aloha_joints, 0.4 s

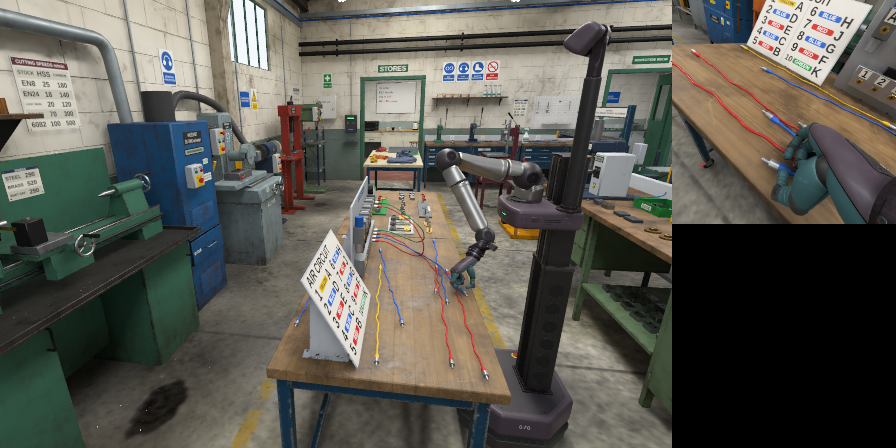R joints -9 78 33 121 11 -55 -14, 331 312 13, -10 33 -94, 95 30 0, 6, tips 17 32 105, 18 62 106, 7 43 73, -10 40 65, -22 39 59. Torso joints 880. Base. Camera 596 1656 709, 17 -94 -31, -99 -17 -2
[-0.161, 1.370, 0.574, 2.113, 0.192, -0.964, -0.253, 0.06, 0.017, 0.032, 0.105, 0.018, 0.062, 0.106, 0.007, 0.043, 0.073, -0.010, 0.040, 0.065, -0.022, 0.039, 0.059, 0.880, 0.000, 0.000, 0.000]

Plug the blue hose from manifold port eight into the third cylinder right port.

[-0.175, 1.406, 0.564, 2.109, 0.168, -0.991, -0.247, 0.10, 0.018, 0.029, 0.106, 0.017, 0.064, 0.107, 0.006, 0.043, 0.074, -0.010, 0.040, 0.066, -0.022, 0.039, 0.059, 0.880, 0.000, 0.000, 0.000]
